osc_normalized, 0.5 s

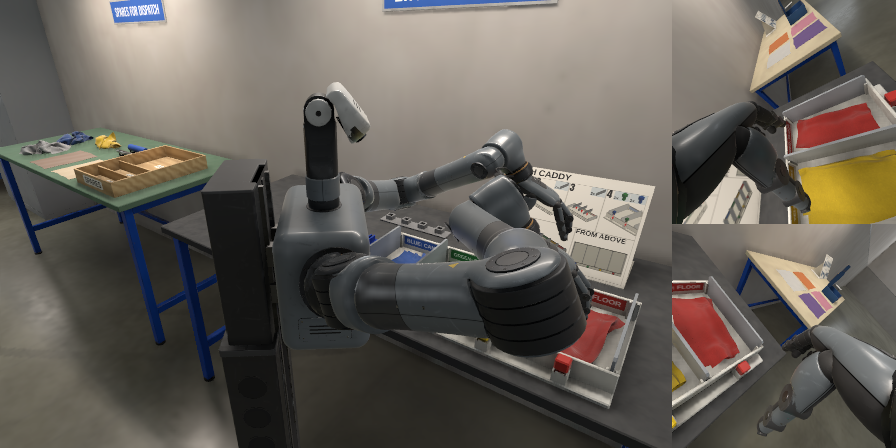R 460 -99 236, 0 0 -100, 94 -34 0, 96, tips 17 -13 122, 29 105 124, 6 107 125, -18 107 121. L 561 172 240, 0 0 -100, -93 36 0, 96, tips 16 13 122, 29 -104 124, 6 -107 125, -18 -107 121. Base. Camera 78 -785 728, -1 90 -43, 100 -1 -4

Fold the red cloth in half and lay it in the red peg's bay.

[-0.017, -0.011, 0.005, 0.006, -0.003, 0.010, -1.00, 0.000, 0.000, 0.000, 0.000, 0.000, 0.000, 0.000, 0.000, 0.000, 0.000, 0.000, 0.000, -0.016, 0.011, 0.004, 0.001, -0.003, 0.014, -1.00, 0.000, 0.000, 0.000, 0.000, 0.000, 0.000, 0.000, 0.000, 0.000, 0.000, 0.000, 0.000, 0.000, 0.000, 0.000]
